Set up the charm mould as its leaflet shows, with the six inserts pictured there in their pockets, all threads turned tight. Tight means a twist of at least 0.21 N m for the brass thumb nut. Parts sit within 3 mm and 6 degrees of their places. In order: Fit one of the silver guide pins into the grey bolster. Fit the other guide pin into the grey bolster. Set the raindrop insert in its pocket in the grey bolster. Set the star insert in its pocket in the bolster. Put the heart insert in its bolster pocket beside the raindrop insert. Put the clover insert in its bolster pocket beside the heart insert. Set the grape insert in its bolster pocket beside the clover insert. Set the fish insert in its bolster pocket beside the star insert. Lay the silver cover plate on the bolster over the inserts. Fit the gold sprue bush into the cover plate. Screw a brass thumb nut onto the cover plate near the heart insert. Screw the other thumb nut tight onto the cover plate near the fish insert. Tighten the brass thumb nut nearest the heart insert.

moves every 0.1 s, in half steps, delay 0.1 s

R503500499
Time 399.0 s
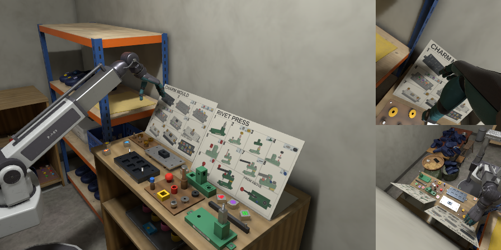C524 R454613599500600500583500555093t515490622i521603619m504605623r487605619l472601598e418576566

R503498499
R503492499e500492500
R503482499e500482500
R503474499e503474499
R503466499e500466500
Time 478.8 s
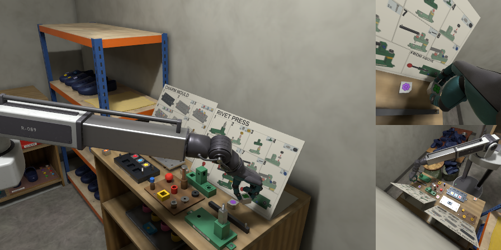C524 R551647446500600500595500532027t515526622i524568623m506568623r492529569l484530560e501595436

R438454563502456501500r500500496
R429476573501456503500t501513496i499493498m500494498l500501499
R423492577501456503500t501511497m500494498r499500497l500501499
R423500577502456501500t500509498i500495499m500495499
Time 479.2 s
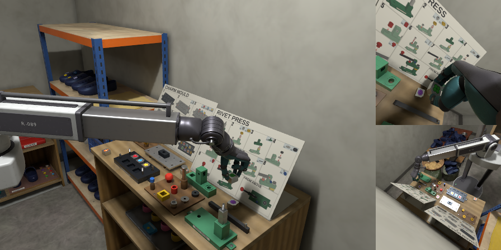C524 R539636459500600500579500561027t515526622i524568623m506568623r492528566l483530558e493586441

R423502577500456500500t501511497i499494499m500494498r500500498
R425502578499458502500t501517494i499491498m500491497r500501498
R425500578501458503500t501517495
R423500577501456503500
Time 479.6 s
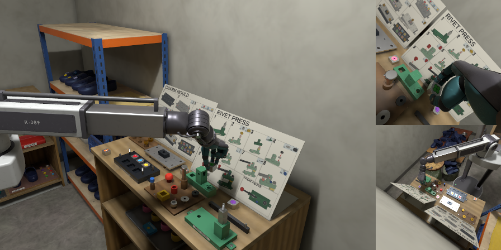C524 R522636475501600499556500583027t515526622i524568623m507568623r492529564l483531557e484586451

R423502577501456503500t502518495i499490499
R423502577501456503500t502519494i499490498m499490497
R425500578501456503500
R425500578501456503500t502515496i499492498m499492497
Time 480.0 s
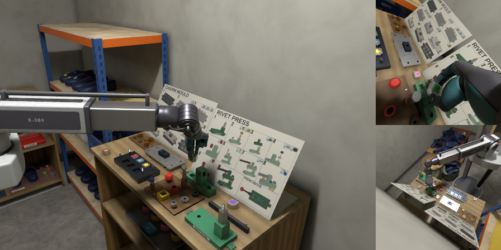C524 R503636494501600500522500598027t515526622i524568623m507568623r492529564l483531556e474585466

R423502577501456503500t502513497i499493499m500493498
R423502575499458502500t502512497m500494498
R423500575499458502500t501512497i499494499
R423500577501456503500t501511497m499495498
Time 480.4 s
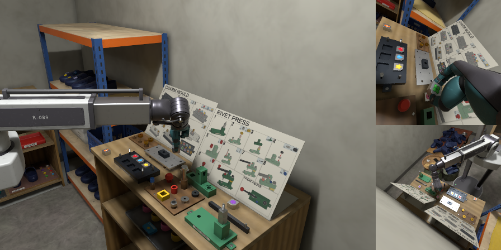C524 R488636509501600499493501600027t515525622i524568623m507568623r492529564l483531556e469585477

R425502578501456503500t501509498i499495499m499496499
R425502578501456503500t501508498i499496499l501500502
R423500575499456502500m500496499
R423500575499458502500i500495499r499500500
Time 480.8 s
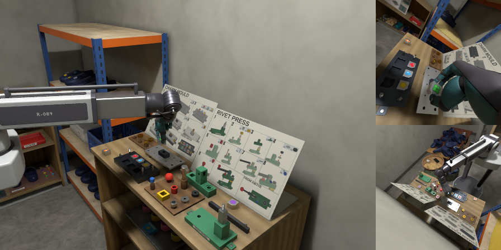C524 R471636526501600500461500592028t515525622i523568623m506568623r492529564l483531557e461585493

R425500578501458503500t501511497i500494499m500495498r500500499
R425502578501456503500t501513496i499493499m500493498l501500501
R423502575501456503500t501514496i499492499l501500500
R423506575501458503500
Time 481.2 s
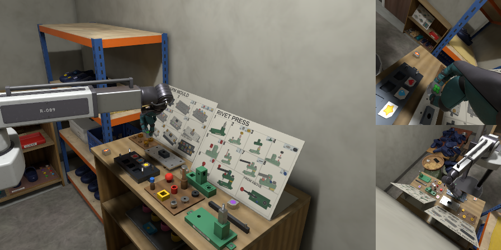C524 R455636542501600500434501575027t515526622i524568623m506568623r492529565l483531557e453585512

R426514574500458500500
R436538565500456500500t500511497i499494499m500494498
R446562553501456503500t500509498m500495499
R467584533501458503500t500508498i499495499m500496499
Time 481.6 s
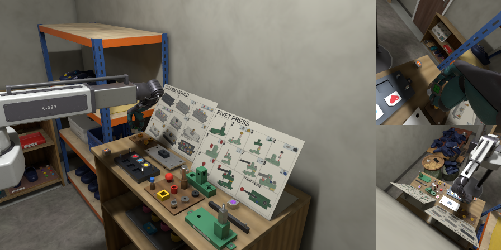C524 R439640558501600499413501549027t515526622i524568623m507568623r492529564l483531557e444589532

R486596516499460502500t501507499i500496499r499500499l501500502
R496594505499468502500t501506499m500497499r499500501l501500503
R500580500502476501500t501505499i500497500r499501502l500500505
R501556498t501506499r500501502
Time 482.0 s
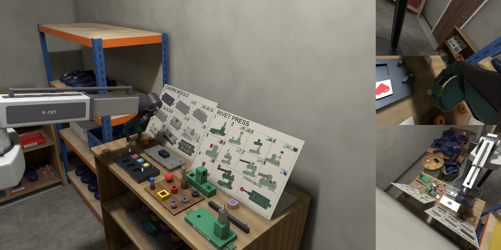C524 R434662563500600499402500520028t515525622i524568623m507568623r492529566l483531558e443610545

R501532498t501507498
R503512499500500500500t500506499
R503504499t500504499i499498499m499498499r500500501l501500503
Rr499500502l501501504
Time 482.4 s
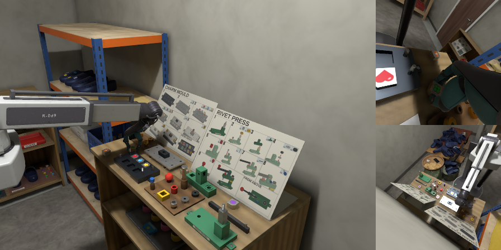C524 R433668563500600500401500516028t515525622i524568624m507569623r492530568l482531561e443613546

Rt500503499m500499499r499500503
Rt501508498i500496499m500497499l500501503
Rt501513497i500493499m500494499r500500499l501500501
Ri499494499l501500499
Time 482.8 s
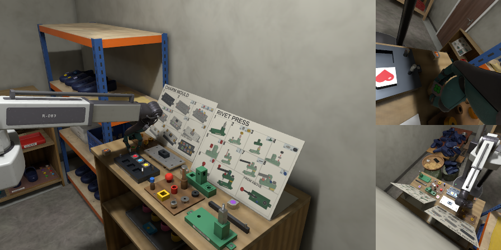C524 R433669563500600500401500516028t515525622i524568623m506568623r492530572l482531564e443614546

Rt500504500i499498500m500498500r500500499l500500499
R503498499t500499500i500501500m500501500
R502496501t500498500i500501500l500500501
R502494501i500501500m500501500
R501480498500504500500t500499500i500501500m500502500
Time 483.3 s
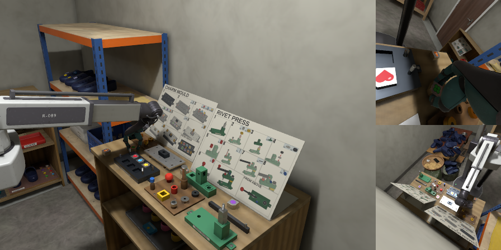C524 R434668563500600500401500516031t515523622i524569623m506570623r492530571l482531563e443613546

R501466498500512500500t500498500i500502500
R503470499500530500500i500503500m500503500r500500501l500500501
R503482499500550500500t500499500r500501503l501501504
R501490498500558500500r500500504l501500504
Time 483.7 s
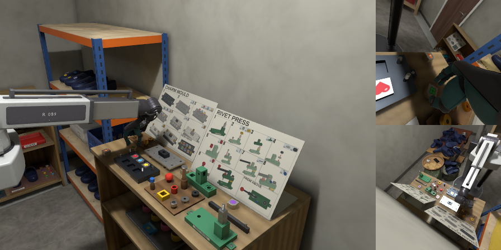C524 R434662563500600500406500533035t515522622i523572623m506572623r492530572l482531564e443608543

R500490500500560500500r500501503l500501504
R500490500500560500500r500501503
R501490498503560499500l500501502
R501490498503560499500l500501502
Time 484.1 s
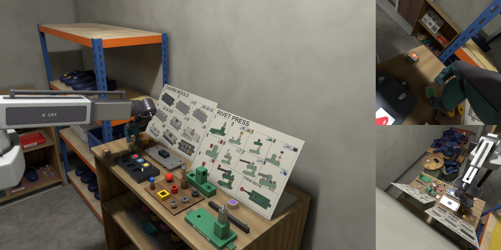C524 R433660563500600499430501571036t515521622i523573623m506573623r492531577l482532568e438606532

R501490498500560500500
R500492500500560500500
R500492500501560498500
R498496499501560498500
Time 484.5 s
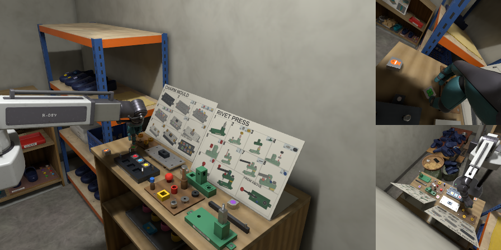C524 R433658563499600499469500595036t515521622i523573623m506573623r492532578l482532570e428604523

R496502501501558498500
R497512501501550498500
R500520500501540498500
R500516500501522498500
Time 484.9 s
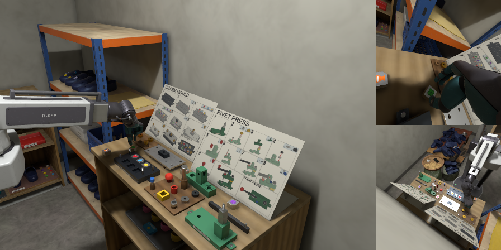C524 R433660563499600500510500600036t515521622i523573623m506573623r492532578l482532570e417604519

hold
R503500499
hold
hold
R503516499i500501500
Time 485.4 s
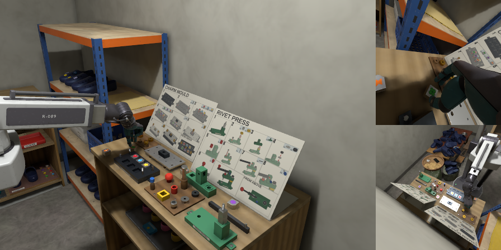C524 R433661563500600500516500599036t515521622i523573623m506573623r492532578l482532570e414605519

R505530498t500497500i500504500m500503500
R506532496
R503528497
R503516499
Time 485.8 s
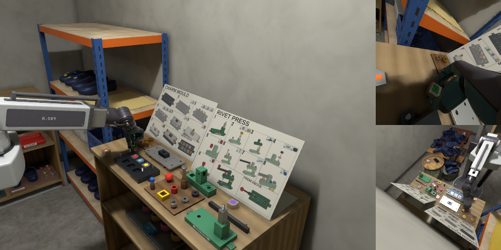C524 R433667563500600500515500599042t514519622i524576623m507576623r492532578l482532570e414609519

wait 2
Rt501503500i500497500m500497500
Rt501507500i500494500m500493500
Ri500494500
Rt500505500i500494500m500495500
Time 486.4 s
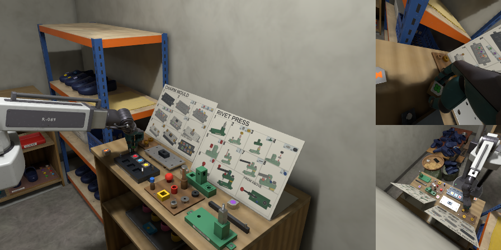C524 R433668563500600500515500599037t515522622i524574623m506573624r492532578l482532570e414611519

Rt500503499i500497500m500496499
Rt501514496i499492499m499492497r500499497l501500499
R503496499t502524491i499488497m499487495r500499496l501499496
R503480499500498500500i499488497r500499496l502499496
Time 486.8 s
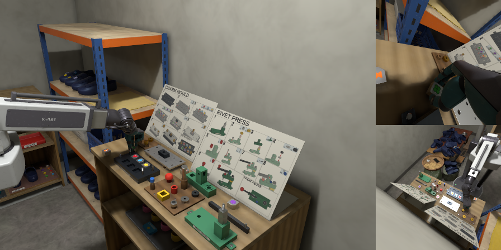C524 R433668563500600500515500599028t515526622i523569623m506569623r492532577l482532570e414611519

R501458496500492500500r500499496l502499496
R501434485499474502500t502521493r500499496l502500496
R500420468499456502500t502520493r500499496l501499496
R502430439500448500500t502519494i499490498m500489496r500499496l501499496
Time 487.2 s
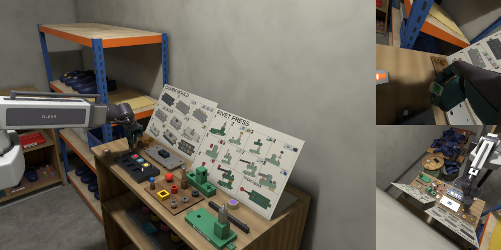C524 R433659561500600500506500600026t515527622i524568623m506568623r492530573l483531564e416604517

R500450413499444502500t502518495m500490497r500499496l500499496
R499476398499442502500t501517495i499491498r500499496
R500500396499442502500t501516495m499491497r500499496
R499528404499444504500t501515496i499492499r500500496l500501499
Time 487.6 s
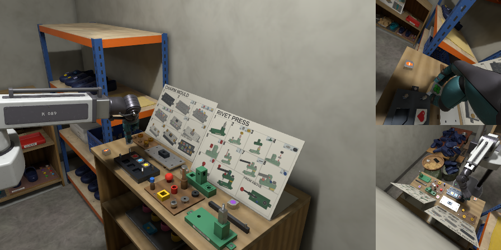C524 R432648541501600500460500592027t515526622i524568623m506568623r492529568l483530559e426595502

R500548420499450504500t501514496i499493499m500492498r500500496l500501499
R502556452497470501500
R501550484497488501500t501512497i499494499m500493498
R503530499t501510497i499495499m500494498
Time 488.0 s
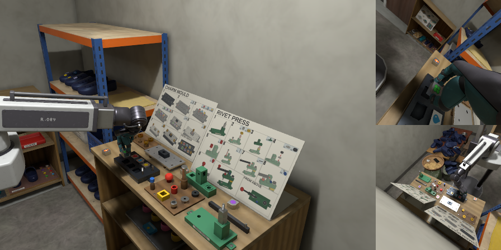C524 R432656528500600501436500577027t515526622i524568623m507568623r492529565l483531557e430602497

R503510499t501508498i499496499m499495498
Rt501507498i500497499m500496498r499501499l501500502
Rt501508498i500496499
R502500501t501512497i499494499m500494498
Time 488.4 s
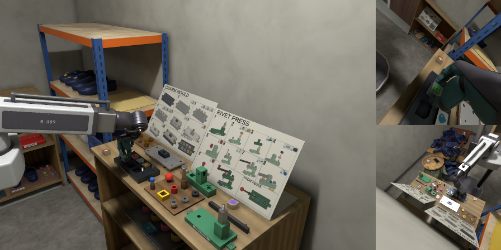C524 R432660527500600500435500576028t515525622i523569623m506568623r492529565l483531557e431605497

Rt501518494i499491498m499491497
Rt502523492i499488498m499488496r500500498l501500501
Rl501500500
hold
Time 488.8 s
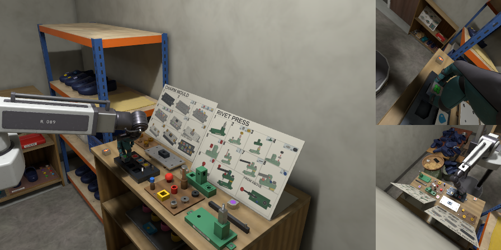C524 R432660527500600500435500576027t515526622i524568623m506568623r492529565l483531558e431605498

R499502502501500498500t502520494i498490498m500489497
R499504504t502518494i498491498m500491497
R498506506501498498500t502515495i499492498m499492497
R499506504501498496500t501512497i500494499m499494498
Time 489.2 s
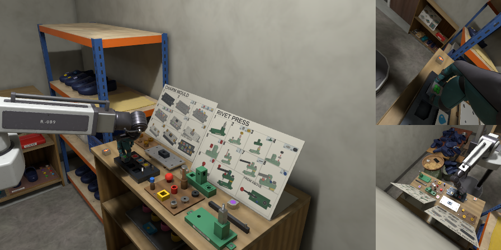C524 R432661528501600500435500576027t515526622i523568623m507568623r492529565l483531557e430605498

R499506502t501511497i500495499
R502510501t501512497i499494499
R502514501
R503516499
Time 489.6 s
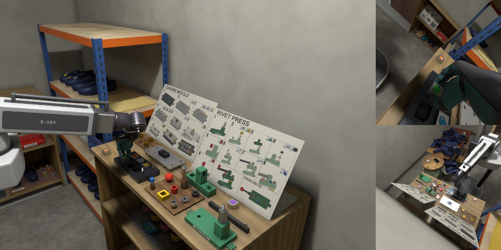C524 R431663528502600501434501576027t516526622i524568623m506568623r492529565l483531557e429607498

R502512501t500513496
R502504501
hold
Rt500514496i499493499
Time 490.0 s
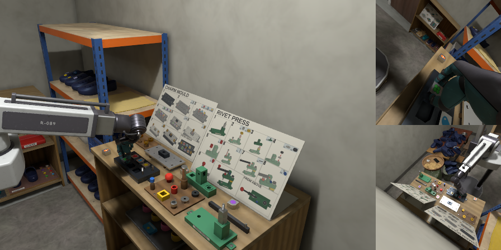C524 R431665528502600501434501576027t516526622i523568623m506568623r492529565l483531557e429608498

Rt500511497i499495499m500495498
R502500501t500504499i500498499m500498499r500500499l501500500
R502498501t500499500i500501500m500501500r500499500l500500499
Rr499500500l500500501
R503492499t500499500i500501500m500501500r500501500l500500501
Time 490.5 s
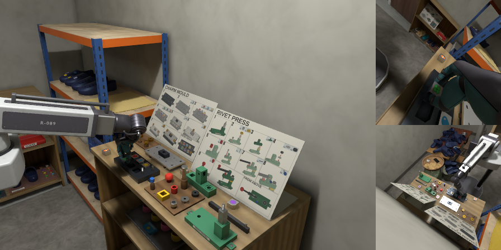C524 R431664528502600501435501576030t516524622i523570623m506569623r492529565l483531556e429608498

R503472499i500501500m500501500r500501500
R503450499500502500500t500497500i500503500m500503500
R508426496500512500500t500498500m500503500r500500504l500501504
R518410491499522502500r499501507l500501506
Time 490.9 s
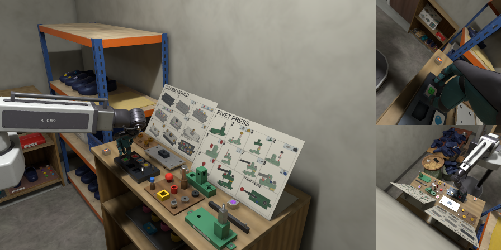C524 R432656528503600501436501577034t516523622i523572623m506571623r492529565l483531557e429603498

R539414478501528503500m500501500l500501510
R563432464502528501500t499500500r499502505l500500505
R581460454500528500500r500501503l500500503
R592484447500530500500r500501503l500501502
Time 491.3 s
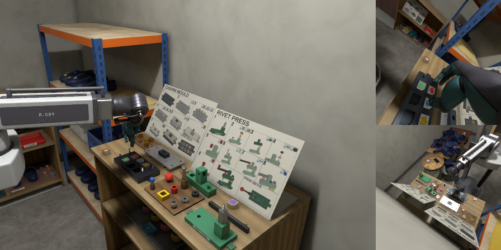C524 R442639522502600501453500588036t515522622i523573623m506573623r491531574l482531565e432589491

R595496444500530500500l500501502
R595500444500528500500r500500502l500501502
R597502445500528500500r500500502l500500504
R597502445498528499500
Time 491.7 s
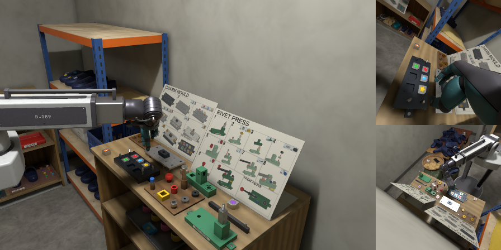C524 R462638510501600501473499596036t515522622i523573623m506573623r491531577l482532568e446587479

R597502445498530499500l500500502
R597502445500530500500
R597502445500528500500
R595502444499528497500
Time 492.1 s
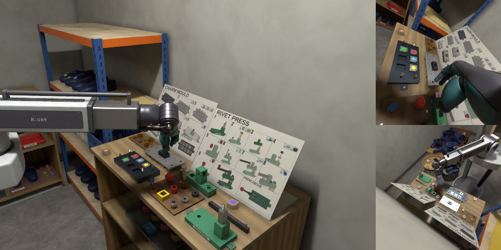C524 R485638496500600501497499600036t515522622i523573623m506573623r491532578l482532570e464587465

R595502444499530497500
R595502444498530499500
R597500445498528499500
R597500445500528500500
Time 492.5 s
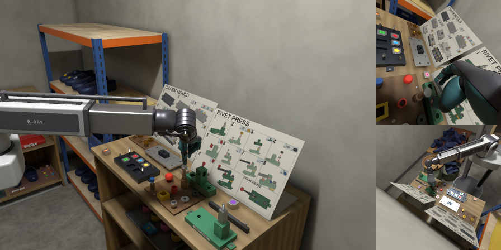C524 R503638485500600500516500599036t515522622i523573623m506573623r491532578l482532570e475587457

R597502445501530498500
R597502445499530497500
R595502444498530499500
R595506446500530500500
